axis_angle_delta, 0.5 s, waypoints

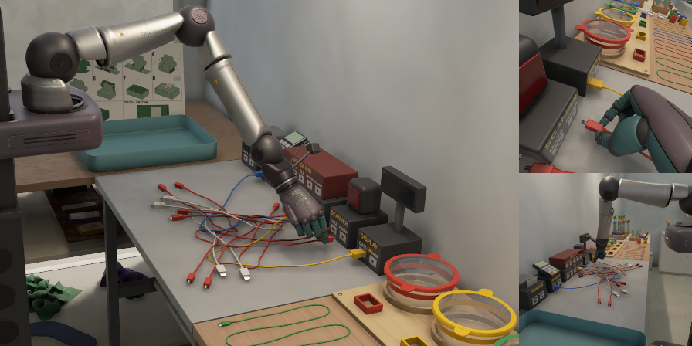R 603 -281 33, 42 -2 -91, -5 -100 0, 2, tips 15 36 124, 16 59 125, 7 45 64, -10 43 56, -22 42 51. Base. Camera -226 -1654 799, 41 84 -36, 91 -42 4

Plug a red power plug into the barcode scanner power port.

position: 0.1 -0.2 0.2; rotation: -0.22 -0.34 -0.91 0.6; gripper: 0.0; thumb: 0.1 0.8 -0.2; index: 0.1 -0.8 -0.2; middle: 0.0 0.0 0.0; ring: 0.0 0.0 -0.1; little: 0.1 -0.1 0.1
base: 0.0 0.0 0.0
